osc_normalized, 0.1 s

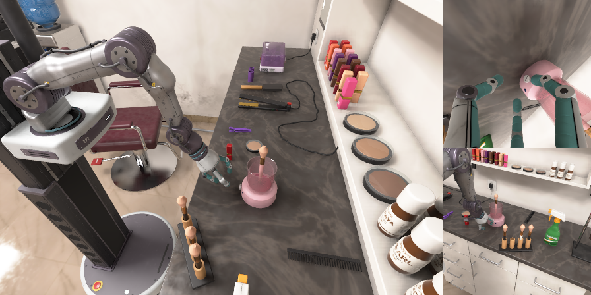R 535 40 58, 53 4 -85, 85 1 53, 47, tips 0 -30 123, 26 15 123, -26 15 123. Camera 637 -450 654, -15 72 -67, 98 18 -3

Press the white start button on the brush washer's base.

[0.000, 0.000, 0.000, 0.000, 0.000, 0.000, 0.21, 0.000, 0.000, 0.000, 0.000, 0.000, 0.000, 0.000, 0.000, 0.000]
